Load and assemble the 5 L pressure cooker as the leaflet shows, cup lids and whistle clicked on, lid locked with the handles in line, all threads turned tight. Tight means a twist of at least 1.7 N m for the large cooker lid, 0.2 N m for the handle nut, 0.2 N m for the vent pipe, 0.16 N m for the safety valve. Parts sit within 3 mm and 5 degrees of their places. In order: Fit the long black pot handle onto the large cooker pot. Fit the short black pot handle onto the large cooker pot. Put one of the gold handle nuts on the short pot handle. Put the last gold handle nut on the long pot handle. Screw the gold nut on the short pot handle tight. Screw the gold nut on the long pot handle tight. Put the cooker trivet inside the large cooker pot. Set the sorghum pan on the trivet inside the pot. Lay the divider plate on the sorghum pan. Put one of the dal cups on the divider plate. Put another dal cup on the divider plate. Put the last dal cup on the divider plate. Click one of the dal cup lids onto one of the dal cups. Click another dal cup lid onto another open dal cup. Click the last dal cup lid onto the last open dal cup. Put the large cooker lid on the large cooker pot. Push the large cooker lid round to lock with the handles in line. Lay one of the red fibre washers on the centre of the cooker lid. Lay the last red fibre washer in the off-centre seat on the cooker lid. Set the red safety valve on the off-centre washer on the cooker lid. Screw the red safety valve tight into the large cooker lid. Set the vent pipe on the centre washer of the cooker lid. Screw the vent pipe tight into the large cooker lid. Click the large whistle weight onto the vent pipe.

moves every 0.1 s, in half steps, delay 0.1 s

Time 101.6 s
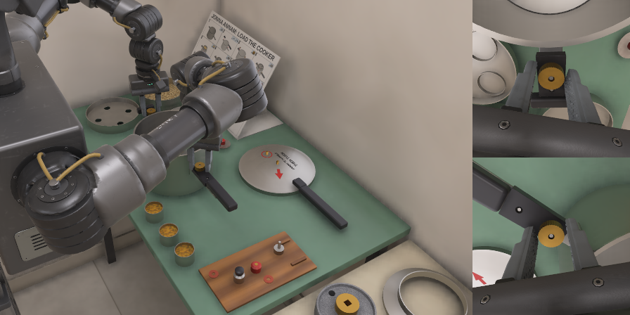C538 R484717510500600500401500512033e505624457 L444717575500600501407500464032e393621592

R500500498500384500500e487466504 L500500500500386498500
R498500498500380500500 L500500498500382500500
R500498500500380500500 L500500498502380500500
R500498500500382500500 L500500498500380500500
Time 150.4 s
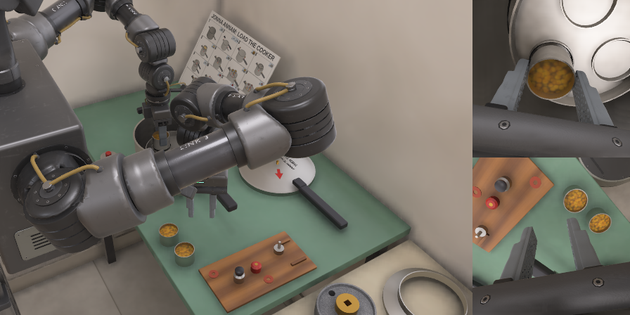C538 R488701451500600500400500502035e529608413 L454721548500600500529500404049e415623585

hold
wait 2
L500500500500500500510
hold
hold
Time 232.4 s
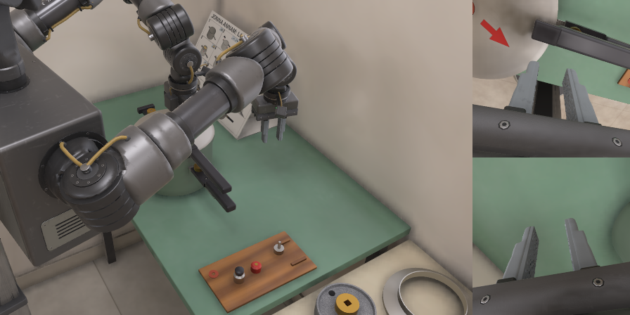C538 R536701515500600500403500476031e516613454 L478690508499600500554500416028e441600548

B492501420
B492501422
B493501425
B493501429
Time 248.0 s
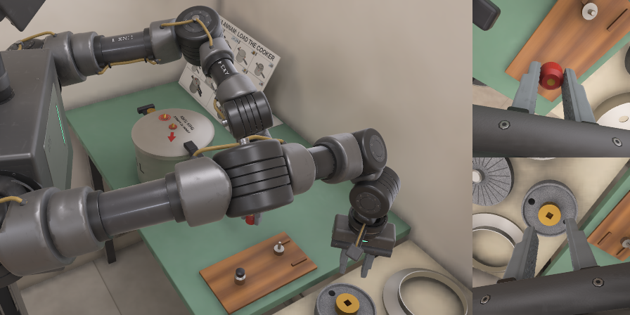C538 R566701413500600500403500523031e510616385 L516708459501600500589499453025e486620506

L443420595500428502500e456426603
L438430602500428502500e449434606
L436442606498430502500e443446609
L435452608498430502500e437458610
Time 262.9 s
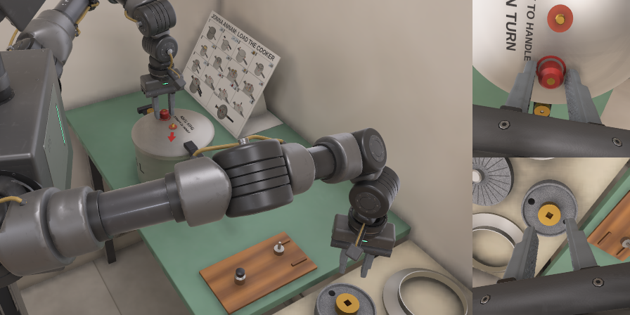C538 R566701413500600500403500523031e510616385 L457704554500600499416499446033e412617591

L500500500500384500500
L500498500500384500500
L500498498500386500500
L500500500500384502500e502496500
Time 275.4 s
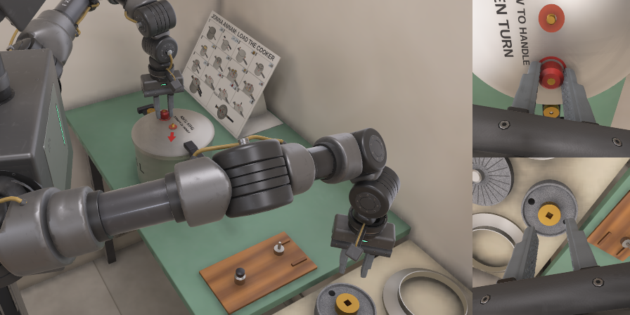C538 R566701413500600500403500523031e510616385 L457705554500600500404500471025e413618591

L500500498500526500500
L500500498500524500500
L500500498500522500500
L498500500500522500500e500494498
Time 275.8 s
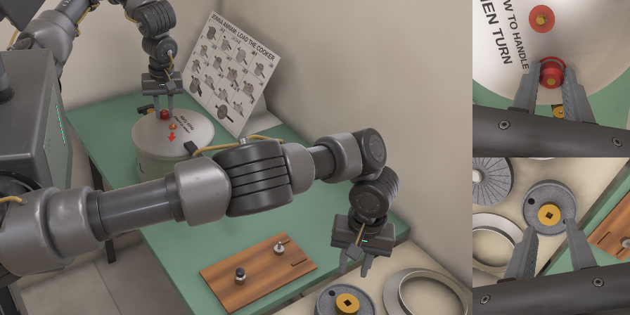C538 R566701413500600500403500523031e510616385 L457705554500600500401500487025e413618591

L498500500500522500500
L500500500500522500500
L500500500500524500500
L500500500500522500500
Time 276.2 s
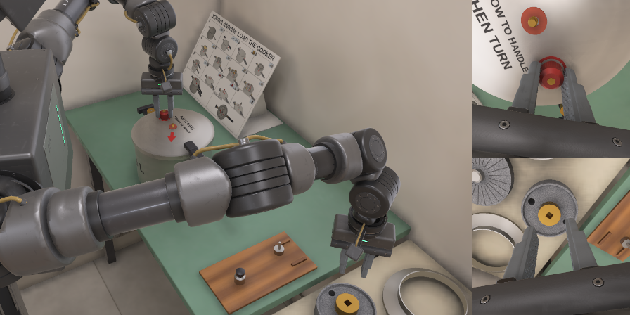C538 R566701413500600500403500523031e510616385 L457705554500600500400500500025e413617591

L500500500500516500500
hold
hold
L500500498500504500510
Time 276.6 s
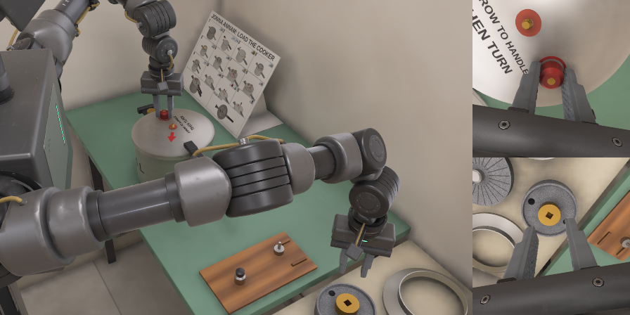C538 R566701413500600500403500523031e510616385 L457705554500600500400500509025e413617591

L500500498500504500508
hold
hold
hold
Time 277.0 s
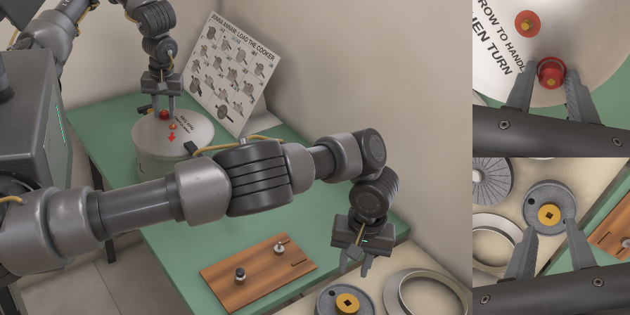C538 R566701413500600500403500523031e510616385 L457705554500600500401500510033e413617591

hold
L498488500
L500472500500498500504
L503448495500484500500
L514432488500468500500
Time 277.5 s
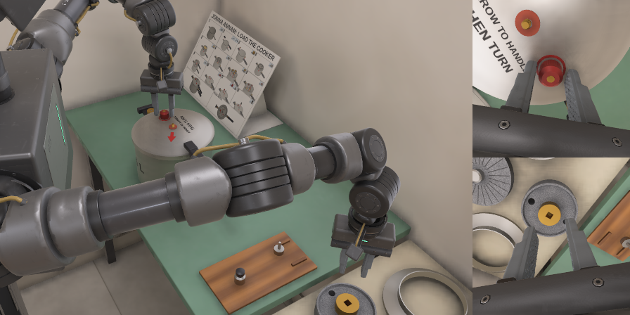C538 R566701413500600500403500523031e510616385 L457701554500600500400500509037e412615591

L539430465500444500500e538442473
L567442440500426502500e578430457
L588468419500414502500e610438441
L596492409500410500500e623458433
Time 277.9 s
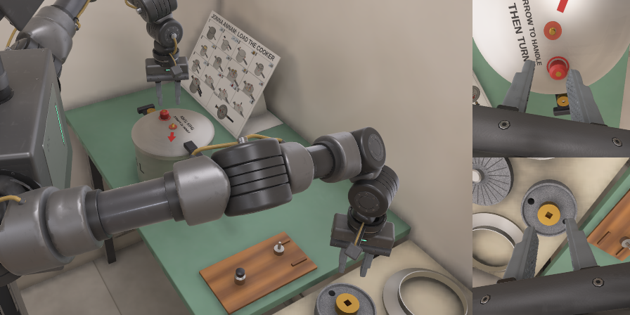C538 R566701413500600500403500523031e510616385 L465689546500600500405500470037e425604583

L598514407500410500500e624480429
L596526409500410498500e621496425
L594534409500408498500e617510422
L592538410500410498500e608520419
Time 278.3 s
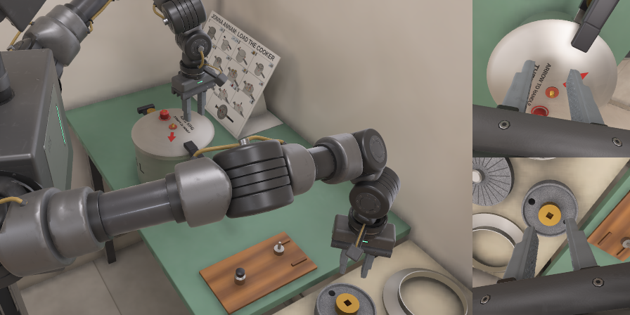C538 R566701413500600500403500523031e510617385 L482691530499600500433500426037e443601572

L592544408500408498500e604530416
L592548408500408498500e597538411
L592550408500408498500
L589552410500410498500
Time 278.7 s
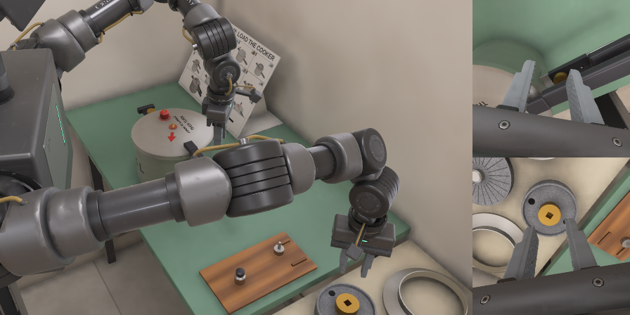C538 R566701413500600500403500523031e510616385 L502700510499600500495500400037e468608550

L587554411500408498500
L585558411500408498500
L584560409500408498500
L581562412500410498500
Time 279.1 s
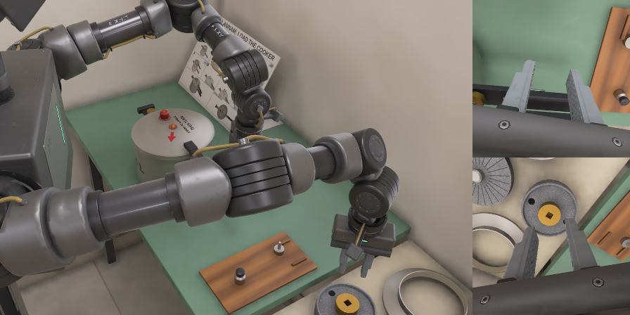C538 R566701413500600500403500523031e510616385 L516709494499600500547500412037e478617536

L578564410502410498500
L572566409502410498500
L557564414502418498500
L539556427500430498500
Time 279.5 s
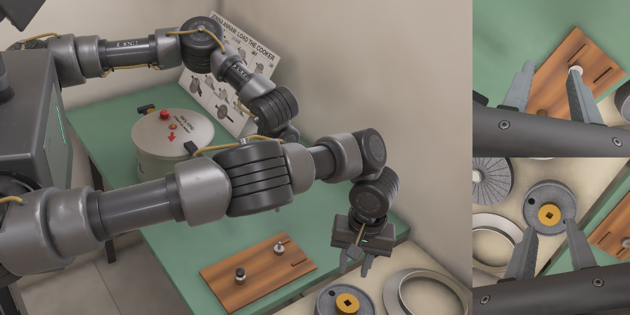C538 R566701413500600500403500523031e510616385 L533723474499600500592501461037e488635506

L520544448500450498500
L507530470500468498500
L500514488500484498500
hold
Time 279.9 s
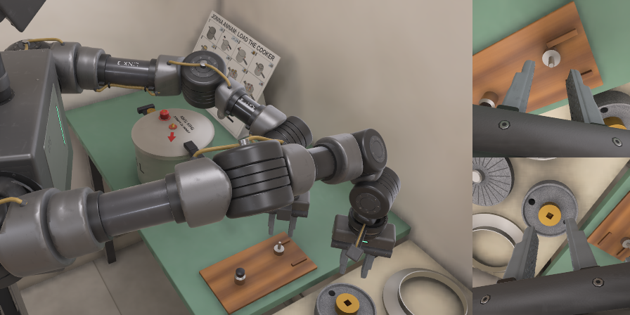C538 R566701413500600500403500523031e510616385 L536730464500600500600500491037e488642496

L500500502
hold
hold
hold
L500510500
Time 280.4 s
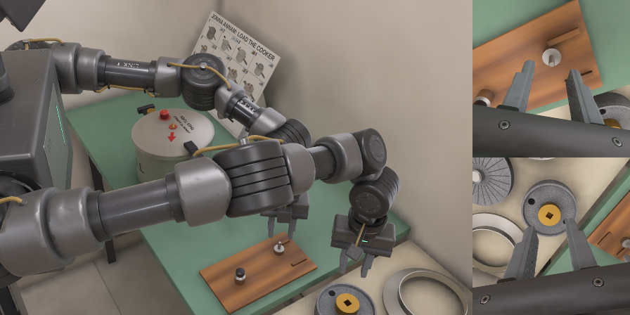C538 R566701413500600500403500523031e510616385 L536731464500600499600500492037e488642496

L502520500502500500500
L500534498
L502540498
L500544498
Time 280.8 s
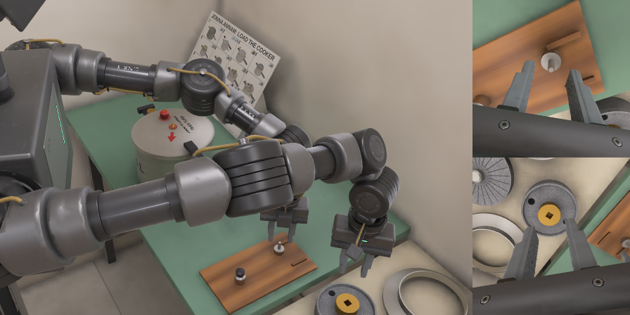C538 R566701413500600500403500523031e510616385 L536736464500600500600500492037e487646493

L500542500
L498538500
L500528500500500500500
L500516500
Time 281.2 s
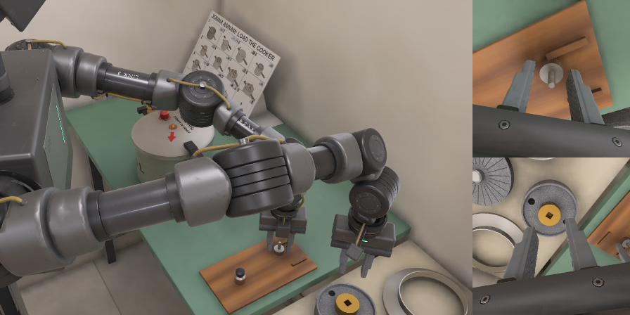C538 R566701413500600500403500523031e510616385 L536743464500600500600500492037e487651491

hold
hold
L500500500500500500483
hold
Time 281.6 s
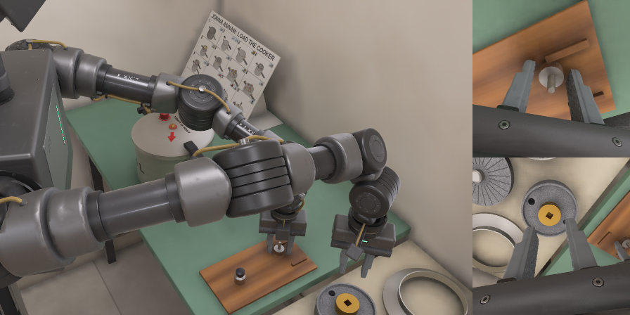C538 R566701413500600500403500523031e510616385 L536745464500600500600500492037e486652490

hold
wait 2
L498500500500500500494
hold
hold
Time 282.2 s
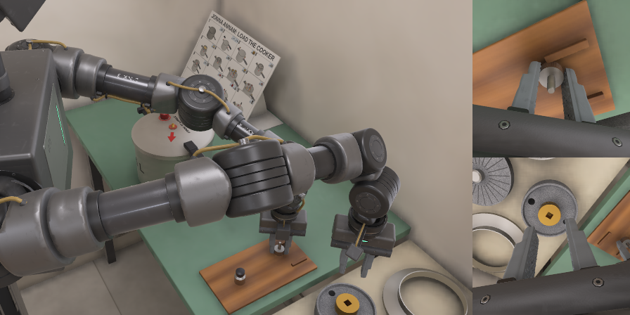C538 R566701413500600500403500523031e510616385 L536745464500600500600500492025e486652490

hold
L500486500
L498470502500496500500
L492442513500486500500e509454543
L482422525500474500500e509430567
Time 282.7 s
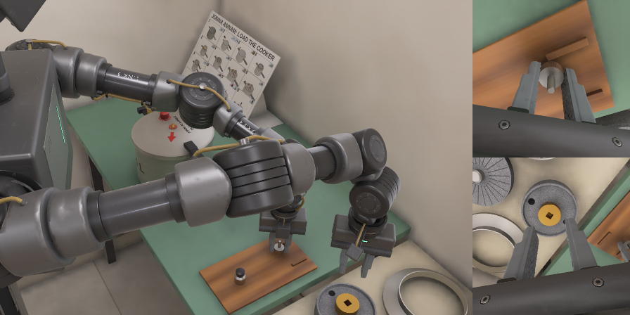C538 R566701413500600500403500523031e510616385 L536742464500600500600500493025e487650492

L467408548500462500500e504416599
L452408567498454500500e495412614
Re502506500 L442416580498452502500e482414623
L435422586498450502500e473416616
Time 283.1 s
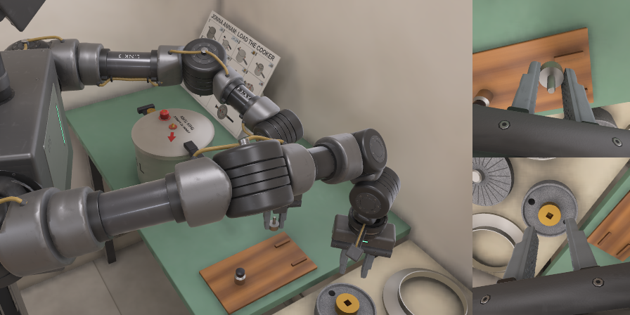C538 R566701413500600500403500523031e510616385 L531726472501600501599499515025e487636509

L430434589500452502500e462430614
L432432592500450502500e453426609
L428442593500452502500e448436602
L427444595500450502500e440448603
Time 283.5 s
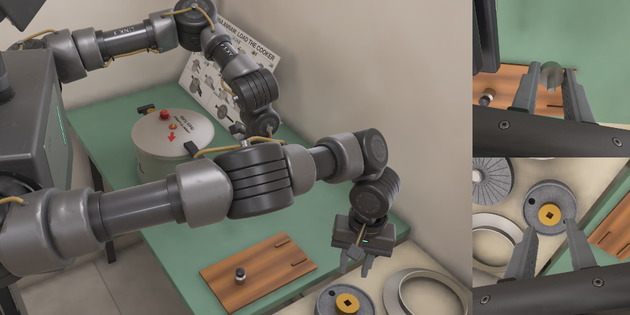C538 R566701413500600500403500523031e510617385 L519712489501600500589499546025e481621532

L423446596500450502500e432452603
L423450596500450502500e424448594
L421454596500450502500e418452591
L419458597500450502500
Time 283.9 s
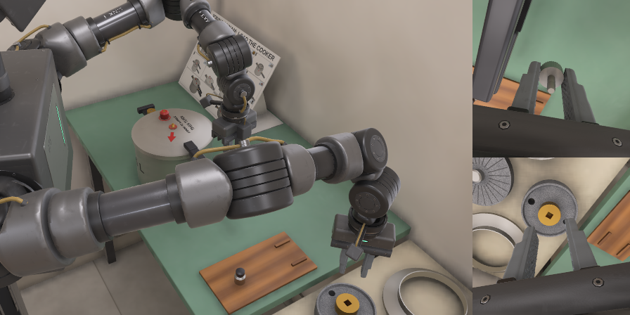C538 R566701413500600500403500523031e510617385 L503701509500600500566499575025e464608555

L417462597500450502500e405474589
L416466595500452500500e399470577
L412472594500452500500e393478575
L409480588500452502500e392496573
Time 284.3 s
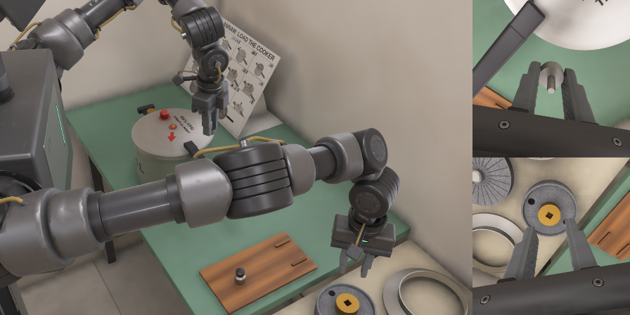C538 R566701413500600500403500523031e510617385 L487694528501600500538500592025e445603572

L411498574500454502500e403516565
L416512558500460502500e416524554
L440522530500472502500
L463522510500482502500
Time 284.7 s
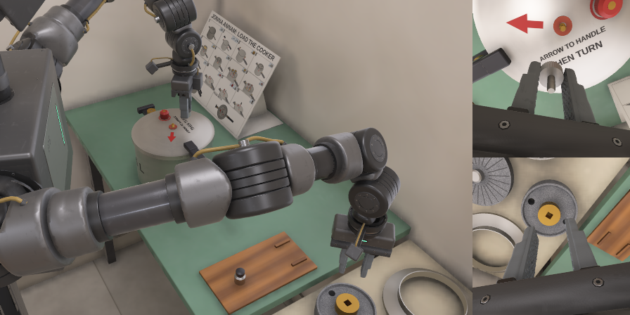C538 R566701413500600500403500523031e510617385 L470694542500600500510500599025e428607583

L484514499500490500500
hold
hold
hold
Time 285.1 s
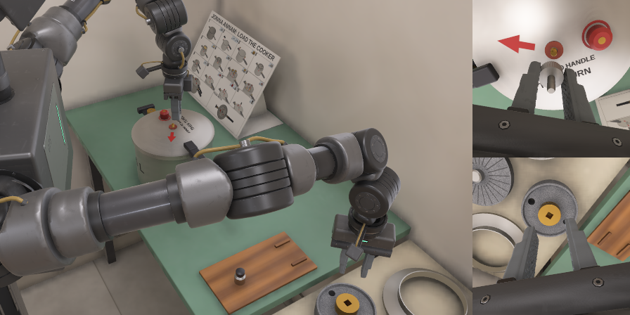C538 R566701413500600500403500523031e510617385 L467696542500600500504500600025e427609584

L494508501
L488518500
L484524501
L484524501
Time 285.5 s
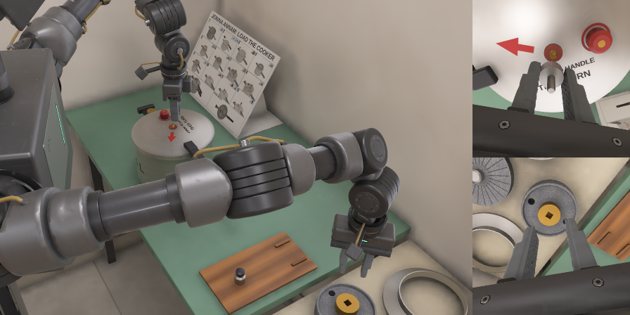C538 R566701413500600500403500523031e510617385 L466698542500600500504500600025e427610584

L490522502
L496520501
hold
hold
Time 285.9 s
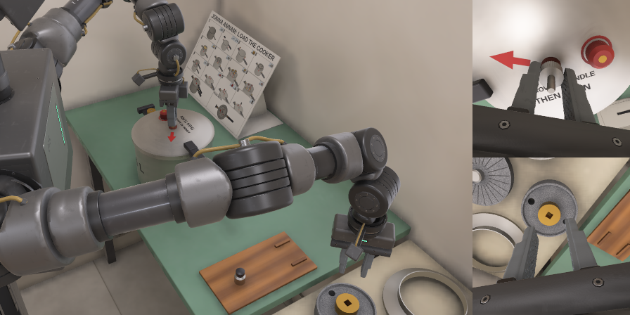C538 R566701413500600500403500523031e510617385 L464702542500600500504500600025e427613585

hold
hold
L500504498
L500508498
L500508500
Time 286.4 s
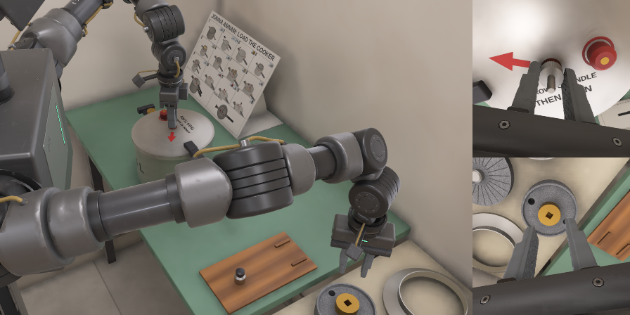C538 R566701413500600500403500523031e510617385 L464703542500600500504500600025e427613585

hold
hold
L500502500500522500500
L500502500500546500500
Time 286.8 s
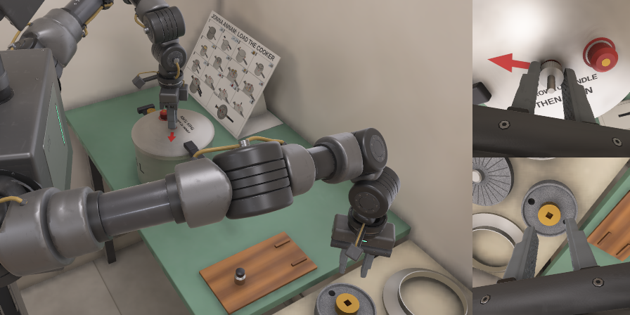C538 R566701413500600500403500523031e510617385 L464704542500600500508500600025e427613585

L500502500500578500500e500494498
L500502500500600500500
L500502500500614500500
L500502500500616500500
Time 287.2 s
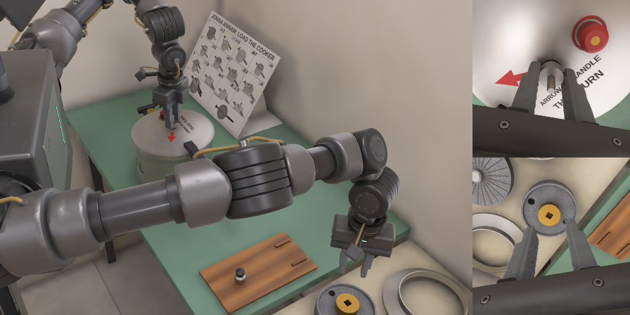C538 R566701413500600500403500523031e510617385 L464704542500600500555500583025e427613585

L500502500500616500500e500498500
L500502500500616500500
L500502500500618500500
L500502500500616500500
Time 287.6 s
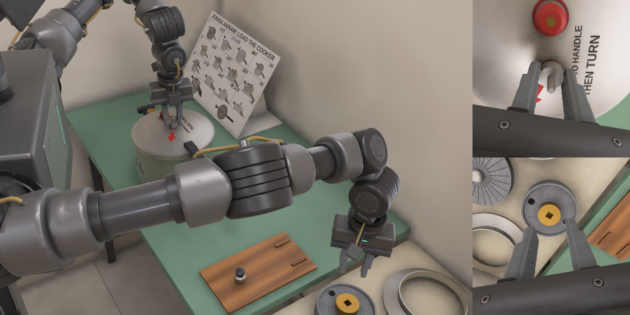C538 R566701413500600500403500523031e510617385 L464704542500600500598500521025e427613585

L500500500500616500500e500500500
L500500500500614500500
L500500500500616500500
L500500500500616500500e502500498
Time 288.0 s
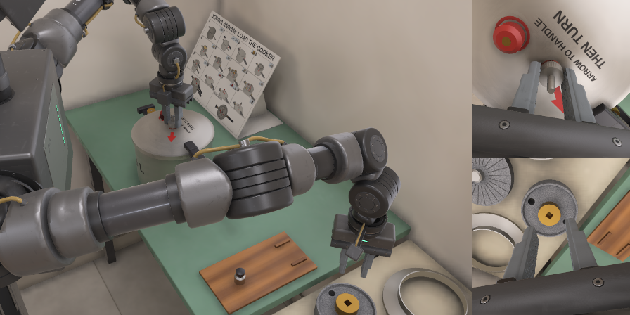C538 R566701413500600500403500523031e510617385 L464704542500600500585500447025e427613585

L500500500500614500500
L500500500500614500500
L500500500500614500500
L500500500500616500500e502496498
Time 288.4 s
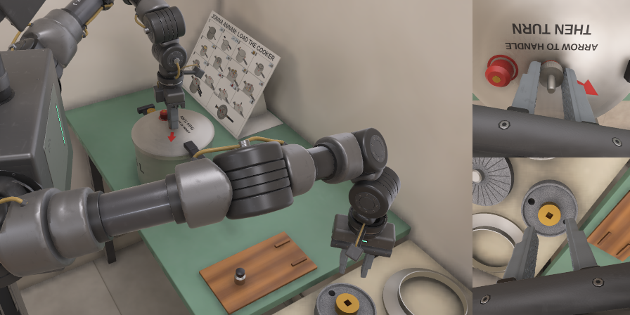C538 R566701413500600500403500523031e510617385 L464704542500600500514500401025e427614586

L500500500500616500500
L500500500500614500500
L500500500500614500500
L500500500500614500500e502498498
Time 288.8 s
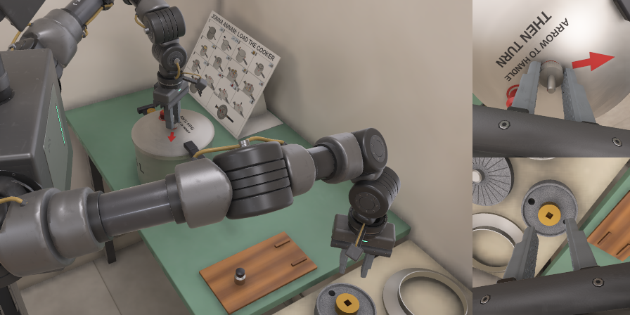C538 R566701413500600500403500523031e510617385 L464704542500600500441500419025e427614586

L500500500500616500500
L500500500500616500500
L500500500500616500500
L500500500500610500500e502498498
